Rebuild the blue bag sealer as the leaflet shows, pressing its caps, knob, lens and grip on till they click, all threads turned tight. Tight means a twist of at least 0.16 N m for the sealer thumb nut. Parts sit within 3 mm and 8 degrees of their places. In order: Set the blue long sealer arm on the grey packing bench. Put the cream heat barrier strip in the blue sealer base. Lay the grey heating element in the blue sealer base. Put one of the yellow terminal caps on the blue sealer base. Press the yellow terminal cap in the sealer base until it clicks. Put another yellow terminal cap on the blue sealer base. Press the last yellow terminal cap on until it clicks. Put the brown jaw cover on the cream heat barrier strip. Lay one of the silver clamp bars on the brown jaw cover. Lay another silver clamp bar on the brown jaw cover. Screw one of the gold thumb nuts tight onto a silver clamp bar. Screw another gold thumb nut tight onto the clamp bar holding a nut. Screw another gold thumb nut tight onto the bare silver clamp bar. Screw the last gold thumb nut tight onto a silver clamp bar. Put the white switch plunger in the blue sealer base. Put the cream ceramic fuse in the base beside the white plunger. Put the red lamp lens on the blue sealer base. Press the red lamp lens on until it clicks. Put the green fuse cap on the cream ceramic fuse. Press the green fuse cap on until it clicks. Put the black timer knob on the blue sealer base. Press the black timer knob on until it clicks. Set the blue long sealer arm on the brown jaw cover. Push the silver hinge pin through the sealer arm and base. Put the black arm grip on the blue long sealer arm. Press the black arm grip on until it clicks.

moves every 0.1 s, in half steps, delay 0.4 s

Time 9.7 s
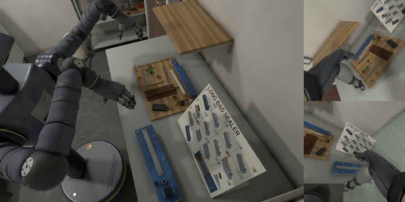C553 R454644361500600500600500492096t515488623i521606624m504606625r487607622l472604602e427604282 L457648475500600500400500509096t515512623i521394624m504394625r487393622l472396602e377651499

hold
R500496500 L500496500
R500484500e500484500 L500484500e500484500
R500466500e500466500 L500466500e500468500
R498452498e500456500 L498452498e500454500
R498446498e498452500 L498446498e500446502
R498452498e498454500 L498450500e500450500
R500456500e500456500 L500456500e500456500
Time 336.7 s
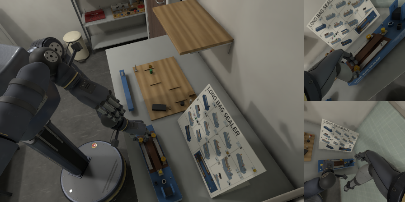C553 R450620337500600500595500470096t515488623i521606624m504606625r487607622l472604602e407580266 L468707348500600500400500491029t515475624i524431625m506431625r490460566l478461559e404693407

L500502500
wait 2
L500502500500500502500t500493500i500504500m500505500
hold
Lt500494500i500505500m500505500
Lt500499499i500505500m500505500
Li500505500m500505500
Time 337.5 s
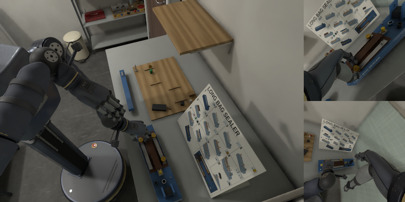C553 R451620337500600500595500470096t515488623i521606624m504606625r487607622l472604602e407580266 L468707348500600500400500491030t515476625i524431625m506431625r490460566l478461560e404693407

Li500505500m500505500
L500500500500504500500i500505500m500499500
L500500502500516500500i500505500m500499500
L500500502500530500500t501494499i499503499m500504499e519494543
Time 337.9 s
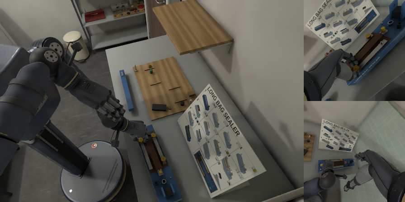C553 R450620337500600500595500470096t515488623i521606624m504606625r487607622l472604602e407580266 L468707348499600500400499491019t515471625i524437625m506438625r490460566l478461560e404693407

L500500502500536500500t502482495i498508496m499510496r500500498l501500498e533488558
L500502502500538500500t502473490i497513494m499514494r500500497
L500500502500538500500t502472489i497515494m499513494r500500497l501500497
L500498500500538500500t502472489i497516494r500500497
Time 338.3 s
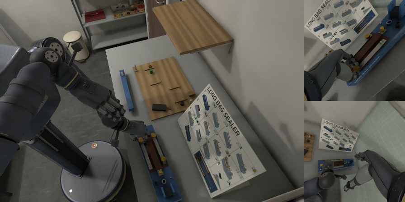C553 R451620337500600500595500470096t515488623i521606624m504606625r487607622l472604602e407580266 L468707348499600500400499496018t515472624i524440626m506439625r490460566l478461560e404693409

L500500500500538500500t501472489r500500497l501500498
L500500500498538500500t500475490i498516494m500510495r500500497l500500498
L500500500498538500500t499478492i498514495m500508496r500500497l500500498
L502500500500534500500t499477491i498515494m500509496l500500498
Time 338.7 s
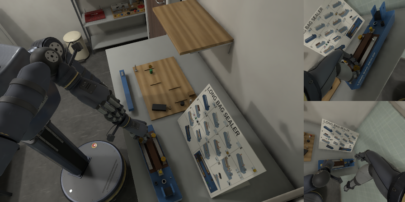C553 R451620337500600500595500470096t515488623i521606624m504606625r487607622l472604602e407580266 L468708348500600501404500526013t517469624i523439625m506443624r490460563l479461557e410690421

L500500500500522502500t499474490i497517494m500510495r500499497l500499498
Lt499472489i497517493l500499498
Ll500499498
Lt498472489r500499499
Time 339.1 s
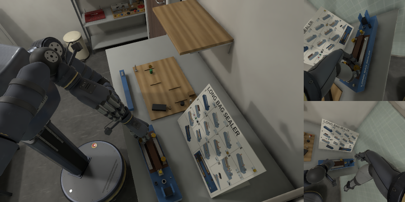C553 R451620337500600500595500470096t515488623i521606624m504606625r487607622l472604602e407580266 L468708348500600500413500549013t517469624i524439625m506443624r490460560l479461555e412689426

hold
hold
Lt499486495i498509497m500505497
Lt501500500i500500501m500501500
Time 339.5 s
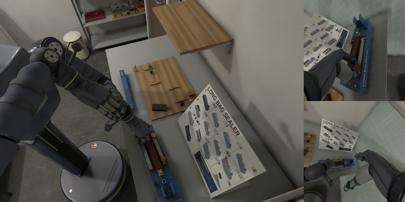C553 R451620337500600500595500470096t515488623i521606624m504606625r487607622l472604602e407580266 L469708348499600500418499557013t517469624i524440625m506443624r490459557l478459552e414687429

Lt501501500i500499500m500499500
Lt500502500i500498500m500497500
L500500500t500503500i500497499m500496500
Lt499506500i500493499m500490500r500501502l500501502
Lt498504500m500489501r500501504l501502503
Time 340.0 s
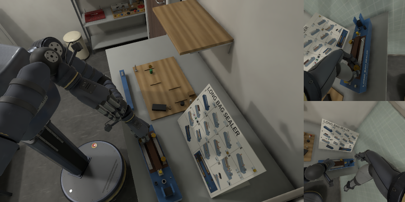C553 R451620337500600500595500470096t515488623i521606624m504606625r487607622l472604602e407580266 L469708348499600500418499557015t517471624i524438626m506442625r490458557l478459551e414687429

Lt498502500i499497500m500489501l500501505
Lm500492501r500501506
Lt499499500m500494501l500500502
L500500500500494500500r500500504l501500502
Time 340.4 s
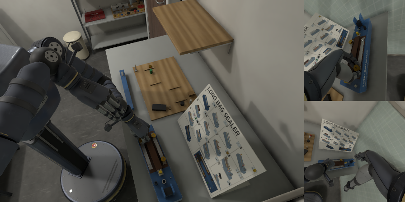C553 R451620337500600500595500470096t515488623i521606624m504606625r487607622l472604602e407580266 L468708348499600500418499557026t517475624i524433625m506436624r490459558l478460552e414687429

L500502500500486500500m500498501
L498502500500478500500m500500501l500500502
L498502500500470500500l500500502e490508479
L498502500502466500500m500502501
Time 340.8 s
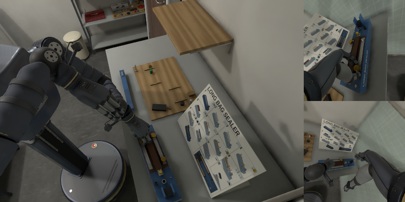C553 R451620337500600500595500470096t515488623i521606624m504606625r487607622l472604602e407580266 L469707348499600500418499557031t515475624i523431625m506428625r490460564l478461557e414688428

L500502500502464500500m500503501
L498504500500464500500m500503501
L498504500500464500500
L498504500502464502500m500502500e495504468
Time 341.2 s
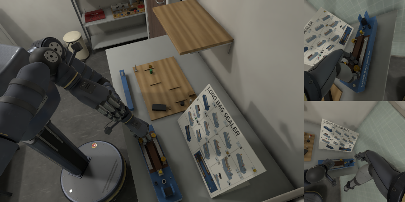C553 R451620337500600500595500470096t515488623i521606624m504606625r487607622l472604602e407580266 L469707348500600500409500541031t515475624i523431625m506427625r490460566l479461559e412689424

L498504500502464502500m500502500e509498477
L500504500500466500500e512496482
L500504502500472500500
L500504502500480502500
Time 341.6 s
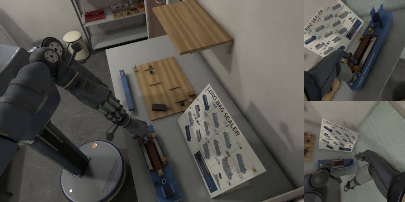C553 R450620337500600500595500470096t515488623i521606624m504606625r487607622l472604602e407580266 L468707348500600500401500516029t515475624i523431625m506430626r490460566l479461560e409691417

hold
hold
hold
Lt500497500i500504500m500505500
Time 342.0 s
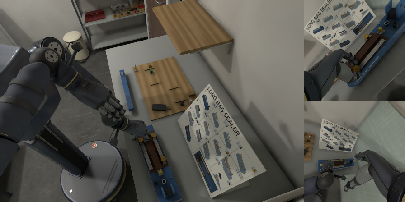C553 R451620337500600500595500470096t515488623i521606624m504606625r487607622l472604602e407580266 L468707348500600500400500494028t515475624i523431625m506432626r490460566l479461560e410691413

Lt500496500m500506500
Li500505500
Lt500496500i500505500m500505500
L498502500t500501500i500505500m500505500
Li500505500m500505500
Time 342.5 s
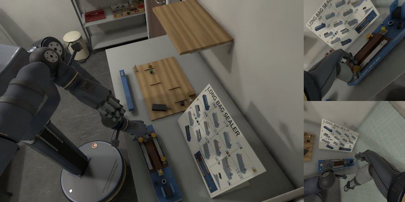C553 R451620337500600500595500470096t515488623i521606624m504606625r487607622l472604602e407580266 L468707348500600500400500491025t515474624i523433625m506434625r490460566l479461560e410691412

Lt500493499i500503499m500503499
Lt502479494i498509496m499509495r500500498l500500498
Lt504467487i497515494m499514492r500500497
Lt504466485i497517493m499516491l501500497
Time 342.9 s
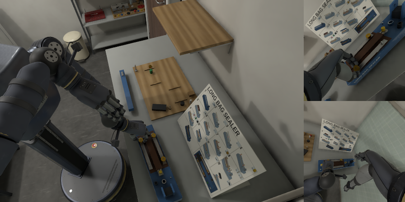C553 R451620337500600500595500470096t515488623i521606624m504606625r487607622l472604602e407580266 L468707348500600500400500491018t515472624i524438626m506440626r490460566l479461560e410691413

Lt504467485i497518493m499517491r500500497
Lr500500497l501499497
hold
Lt504467485r499500497l500500498
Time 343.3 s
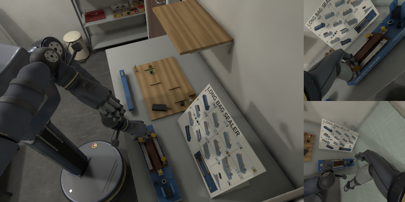C553 R451620337500600500595500470096t515488623i521606624m504606625r487607622l472604602e407580266 L468708348499600500400499491013t515468624i523440625m506442625r490460563l479461558e410691413

Ll500500498
Lr500499497l500500498
L500500500500506500500
L500500500500514500500l500499498
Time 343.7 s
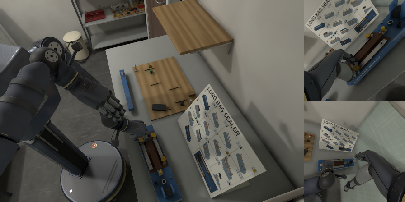C553 R451620337500600500595500470096t515488623i521606624m504606625r487607622l472604602e407580266 L468708348499600500400499491013t515468624i523440625m506442625r490460560l479460554e410691413

L500500500500518500500
L500500500500518500500m499516492r499499499
L500500500500518500500
L500500500500518500500
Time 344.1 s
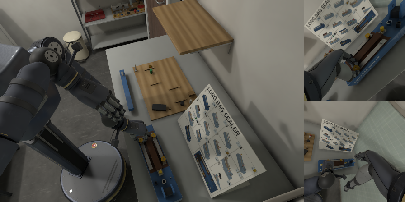C553 R451620337500600500595500470096t515488623i521606624m504606625r487607622l472604602e407580266 L468708348499600500400499496013t516468624i523440625m506442625r490459557l479460552e410691414

L500500500500518500500
L500500500500518500500t499467484r500499499l500499500
L500500498500518500500
L500500500500520500500
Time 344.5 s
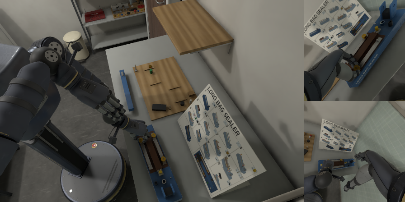C553 R451620337500600500595500470096t515488623i521606624m504606625r487607622l472604602e407580266 L468708348499600500400499509013t518469624i523439625m508443625r490458556l478459551e411690418

L500500500500520500500
L500500500500518500500t497467485m498514492
L500500500500518500500
L500500500500518500500
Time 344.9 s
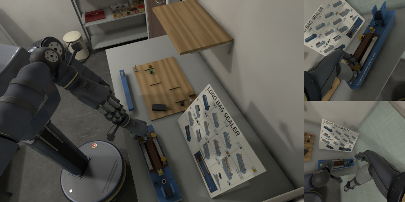C553 R451620337500600500595500470096t515488623i521606624m504606625r487607622l472604602e407580266 L468708348499600500402499521013t519469624i523439625m508443625r490457556l478458551e412690421

L500500500500518500500
L502500500500518500500t496467485m498514493
L502500500500518500500
L500500500500518500500
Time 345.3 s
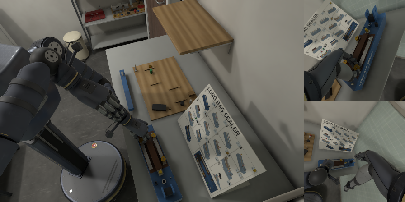C553 R451620337500600500595500470096t515488623i521606624m504606625r487607622l472604602e407580266 L468708348499600500406499534013t519468624i523439625m508443625r490457556l478458551e413688425

L500500500500520500500t494467485
L500500500500520500500e514488519
L500500500500520500500
L500498500500518500500t491466484m498512493
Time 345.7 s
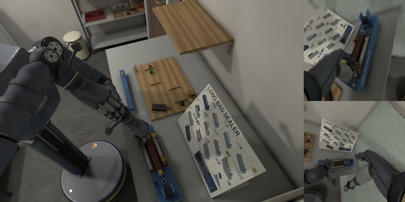C553 R451620337500600500595500470096t515488623i521606624m504606625r487607622l472604602e407580266 L469708348499600500412499547012t520469624i523439625m507444625r490457556l478458551e415687429

hold
hold
L503500503500502498500t492467485
L503500503
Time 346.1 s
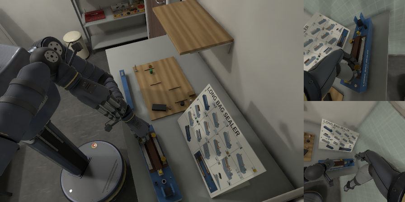C553 R451620337500600500595500470096t515488623i521606624m504606625r487607622l472604602e407580266 L469708348499600500419499558012t521468624i523439625m506444624r490457556l478458551e417685432

Lt492468485
hold
hold
L502500500
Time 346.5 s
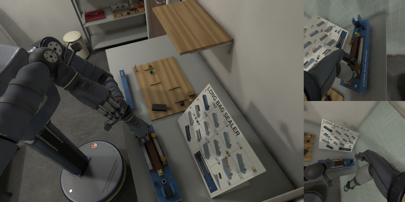C553 R450620337500600500595500470096t515488623i521606624m504606625r487607622l472604602e407580266 L468708348500600500420500560011t518468624i523439625m504444624r490457556l478458551e417684432

hold
Lt492468485
hold
L500500500
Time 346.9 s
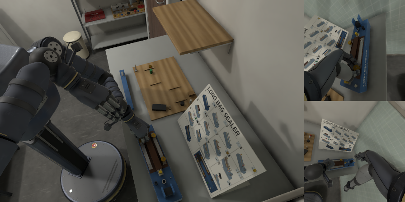C553 R450620337500600500595500470096t515488623i521606624m504606625r487607622l472604602e407580266 L468708348500600500420500560012t517468624i523439625m504443625r490457556l478458551e417685432

hold
hold
hold
Lt496477491i499513495m501511495
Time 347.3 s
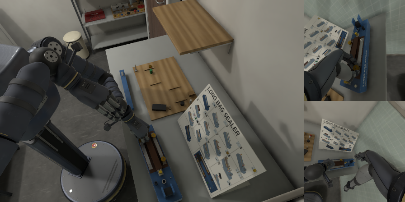C553 R450620337500600500595500470096t515488623i521606624m504606625r487607622l472604602e407580266 L468708348500600500420500560012t515468624i523439625m504443625r490457556l478458551e417685432

Lt498493498i500504499m501503499
Lt500501500i500499500m500499500
Lt500502500i499497500m499498500
Lt499502500i499497500m499496500
Lt499503499i499496500m500494500r500500501
Lt500506500i500493500m501490501r500503503l500500503
Lt501504500i500495500m502489501r500502506l501502505
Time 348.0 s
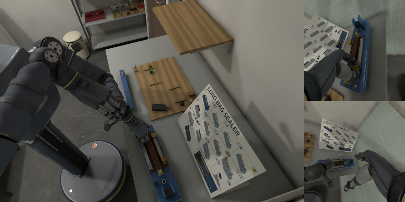C553 R451620337500600500595500470096t515488623i521606624m504606625r487607622l472604602e407580266 L468708348500600500420500560015t515470624i524438626m504441625r490457556l478458551e417685432

Lt501502501i501498500m502490501r500501504l501503504
Lm502493501r500500503l501502504
L500502500500498500500m502495501r500500502l500501504
L504502501500490502500r500500502l500500503
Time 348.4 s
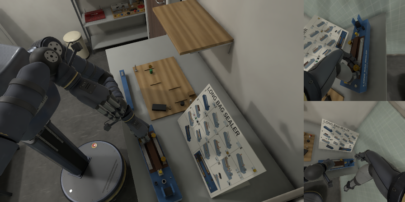C553 R451620337500600500595500470096t515488623i521606624m504606625r487607622l472604602e407580266 L468708348500600500420500560026t514474624i523432625m505435624r490459558l478458553e417685432

L504502501500480502500m501498501r500500502
L502502500500470500500r500500502
L500502500500464500500m500500502r500500502
L500502500502462500500r500500502
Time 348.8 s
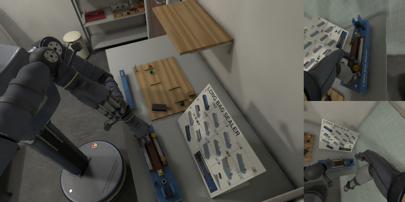C553 R451620337500600500595500470096t515488623i521606624m504606625r487607622l472604602e407580266 L468707348500600500419500559031t515475625i524431625m507429625r490460563l478461558e417685432

L500502502502462502500m499501501
L498504502500462502500m499502500
L498504500500460500500m499502500
L498504500502460500500m499502500
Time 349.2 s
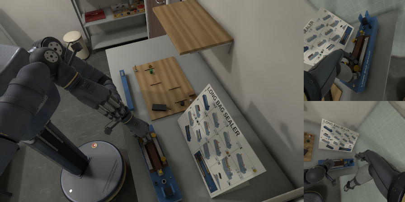C553 R450620337500600500595500470096t515488623i521606624m504606625r487607622l472604602e407580266 L469707348500600500408500540031t515475625i524431625m508428626r490460565l478461559e414688426

L498504500502462500500m499502500
L498504500502468502500
L498504500500476502500
L498504500500486500500m500501500
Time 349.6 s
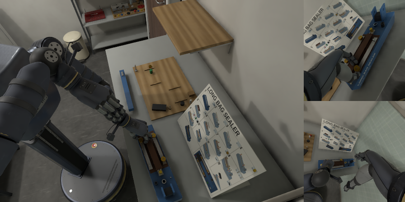C553 R451620337500600500595500470096t515488623i521606624m504606625r487607622l472604602e407580266 L469707348500600500401500513030t515475625i524431625m507430626r490460566l478461559e411690418

hold
hold
Lt500495500i500505500m500506500
Lm500505500
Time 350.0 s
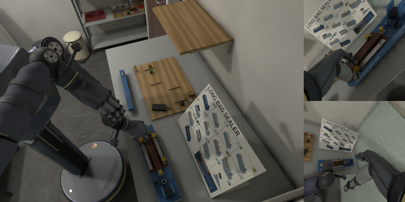C553 R451620337500600500595500470096t515488623i521606624m504606625r487607622l472604602e407580266 L468707348500600500400500492029t515475625i524431625m506431625r490460566l478461559e410691412

Lt500495500i500506500m500505500
Lt500499500i500506500m500505500
Li500506500m500505500
Lt500501500i500506500m501500500
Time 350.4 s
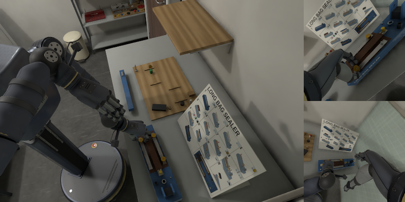C553 R451620337500600500595500470096t515488623i521606624m504606625r487607622l472604602e407580266 L468707348500600500400500491025t515473625i524433626m506434625r490460566l478461559e410691412

L500500500t500498500i499503500m500501500
Lt501483495i498507497m500507497r500500499l501500499
Lt503470489i497513494m499513494r500500497l501500497
Lt503468487i497515494m499515493
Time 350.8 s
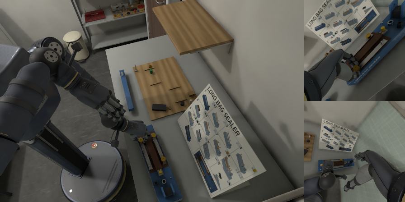C553 R451620337500600500595500470096t515488623i521606624m504606625r487607622l472604602e407580266 L468708348500600500400500491018t515472625i524439626m506439626r490460566l478461559e410691412

Lt502475490i498513495m499512494r500500497l501500497
Lt502476491r500500497
Lm500511495l500500498
Lt502472489i497515494m500513494r500500497l500500498
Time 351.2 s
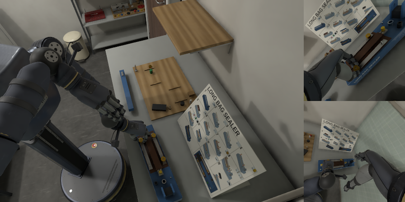C553 R451620337500600500595500470096t515488623i521606624m504606625r487607622l472604602e407580266 L468708348500600500400500491014t515469624i524440625m506440625r490460564l479461557e410691412

Lt503469486i496516493m500514493l500500498
L500500500500502500500t503466484i496518492m499516492r500499497l500499498
L500500500500508500500
L502498500500516500500r500499498l500499499
L502498500500518500500t501474489i497514494m502510495r500499498l500499499e511494523
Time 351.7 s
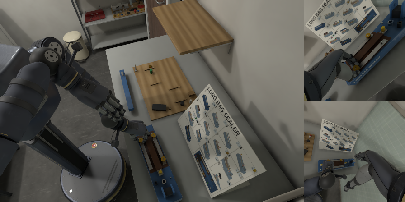C553 R451620337500600500595500470096t515488623i521606624m504606625r487607622l472604602e407580266 L468708348500600500400500491013t516469624i524440625m506441625r490460559l479461553e410691412

L502498502500518500500t501473489i497515494l500499499
L502498500500518500500t500470486i497517493m501511494r499499499l500499499
L502498500500518500500t500466484i497519492m500512493r499498499
L502498500500520500500t498466484m500512494
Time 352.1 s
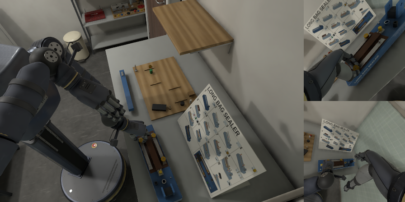C553 R450620337500600500595500470096t515488623i521606624m504606625r487607622l472604602e407580266 L468708348500600500400500500012t517468624i524440625m504443624r490459557l478459552e411691415

L502498500500520500500
L502498500500518500500
L502498500500518500500
L502498500500520500500
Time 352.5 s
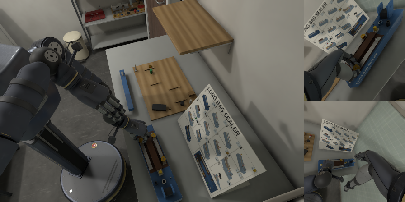C553 R450620337500600500595500470096t515488623i521606624m504606625r487607622l472604602e407580266 L468708348499600501401499513012t519468624i525440625m505443624r490457556l478458551e412690419

L502498498498520500500t496466484i495520492m500511494
L502498498498520500500
L500498498500518500500t504468485i496521491m500507496
L502498498500518500500
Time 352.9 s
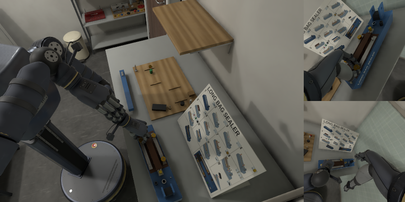C553 R451620337500600500595500470096t515488623i521606624m504606625r487607622l472604602e407580266 L468708348499600501403499524012t519468624i525439625m505444624r490457556l478458551e413689422

L502498498500520500500
L501498496500520500500
L501498496500520500500i495522490m500505497
L501498496500520500500m500504498
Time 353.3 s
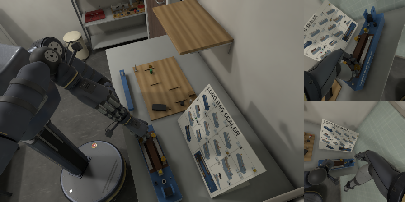C553 R451620337500600500595500470096t515488623i521606624m504606625r487607622l472604602e407580266 L469708349500600500408499538009t513467623i525439626m505447623r490457556l478458551e414688427

L501498496500520500500
L501498496500518500500
L501498496500518500500
Li497524490m500502499
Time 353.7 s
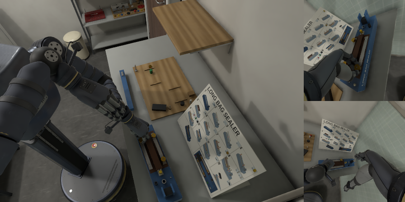C553 R451620337500600500595500470096t515488623i521606624m504606625r487607622l472604602e407580266 L469708349500600501414499551009t514467623i524438626m505448622r490457556l478458551e416686430

hold
Lt508473488i493526489m500509495
Lt509479490i490518494m500514494
L482498498500502502500i492515494m499517492
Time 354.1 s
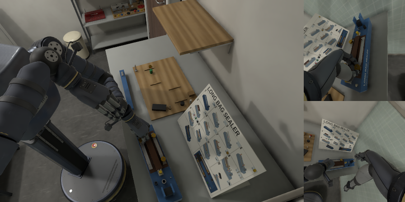C553 R451620337500600500595500470096t515488623i521606624m504606625r487607622l472604602e407580266 L469708349500600501419500559002t509462622i526439626m505450621r490457556l478458551e417685432

Lt507483491i495516493
Li496518492m498518491
L486502499t505486493
L487498501t503493497i495518492m501503499
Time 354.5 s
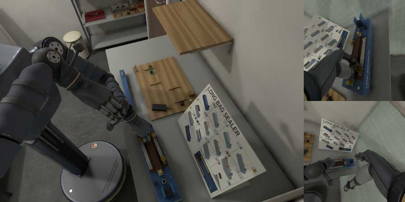C553 R451621337500600500595500470096t515488623i521606624m504606625r487607622l472604602e407580266 L471707348501600501420500559000t511449618i524445625m507444625r490457556l478458551e418684432

L487486501t502504502i498510495m500496502r500501502l500501501
L489474502t501523508i500497499m501483506r500501503l501502505
L491478502t501534510i501489500m501475507r500502509l501503506
Lt500534510i501487501m501475507r500501505l501501506
